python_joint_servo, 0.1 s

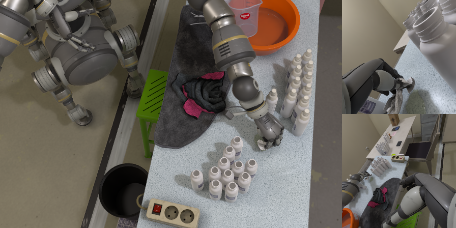R joints 154 26 -50 135 -91 104 -12, 544 33 348, 17 82 -55, 76 -46 -46, 81, tips 13 -10 103, 18 89 104, 3 90 105, -11 90 102, -24 88 86. L joints -34 143 60 54 76 -29 45, 979 346 42, 21 4 -98, -97 -14 -22, 0, tips 11 -39 105, 20 -42 105, 1 -41 106, -11 -38 102, -23 -40 92. Torso joints 35. Camera 1288 -39 1234, -42 14 -90, 48 87 -9
right.servo_j([2.682, 0.455, -0.874, 2.352, -1.597, 1.810, -0.202])
right.gripper.move(0.081)
right.move_thumb(0.013, -0.010, 0.103)
right.move_index(0.018, 0.089, 0.104)
right.move_middle(0.003, 0.090, 0.105)
right.move_ring(-0.011, 0.090, 0.102)
right.move_little(-0.024, 0.088, 0.086)
left.servo_j([-0.602, 2.499, 1.044, 0.941, 1.322, -0.513, 0.777])
left.gripper.move(0.000)
left.move_thumb(0.011, -0.039, 0.105)
left.move_index(0.020, -0.042, 0.105)
left.move_middle(0.001, -0.041, 0.106)
left.move_ring(-0.011, -0.038, 0.102)
left.move_little(-0.023, -0.040, 0.092)
torso.move(0.035)

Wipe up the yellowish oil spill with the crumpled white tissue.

left.servo_j([-0.606, 2.502, 1.051, 0.920, 1.348, -0.511, 0.744])
left.move_thumb(0.015, -0.062, 0.094)
left.move_index(0.016, -0.027, 0.098)
left.move_middle(0.004, -0.033, 0.102)
left.move_ring(-0.011, -0.039, 0.102)
